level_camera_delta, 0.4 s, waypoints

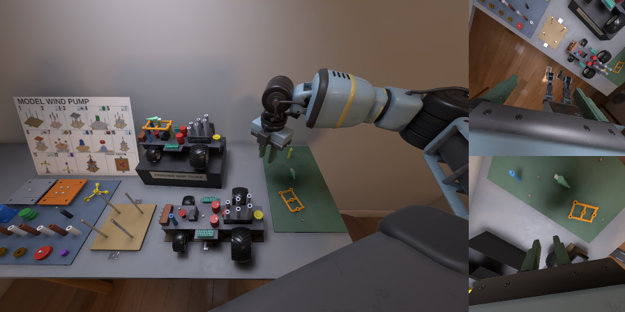R 106 386 385, 0 100 0, 71 0 -70, 26. L -298 73 81, 0 100 0, 94 0 34, 110. Base. Head -20 45. Camera 537, 0 71 71, 100 0 0

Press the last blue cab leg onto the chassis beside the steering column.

R571561636501500500500 L500500500 B500500500
